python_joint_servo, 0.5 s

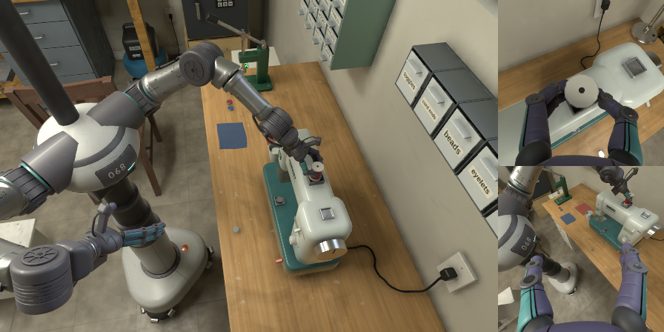R joints 144 29 39 63 12 -91 11, 348 -103 502, -17 80 -57, 98 18 -3, 83, tips 0 -50 96, 8 49 97, -8 49 97. L joints 136 18 2 78 136 16 -56, 514 304 314, 68 16 -71, 23 -97 0, 25, tips 0 19 96, 8 -17 97, -8 -18 97. Torso joints 363. Camera 647 -192 997, -34 48 -81, 82 58 0
right.servo_j([2.520, 0.499, 0.682, 1.097, 0.216, -1.588, 0.196])
right.gripper.move(0.083)
right.move_thumb(0.000, -0.050, 0.096)
right.move_index(0.008, 0.049, 0.097)
right.move_middle(-0.008, 0.049, 0.097)
left.servo_j([2.379, 0.318, 0.028, 1.356, 2.366, 0.286, -0.974])
left.gripper.move(0.025)
left.move_thumb(0.000, 0.019, 0.096)
left.move_index(0.008, -0.017, 0.097)
left.move_middle(-0.008, -0.018, 0.097)
torso.move(0.363)

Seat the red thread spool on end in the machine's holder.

left.servo_j([2.364, 0.309, 0.015, 1.363, 2.361, 0.260, -0.956])
left.gripper.move(0.010)
left.move_thumb(0.000, -0.001, 0.087)
left.move_index(0.008, -0.002, 0.091)
left.move_middle(-0.008, -0.001, 0.091)
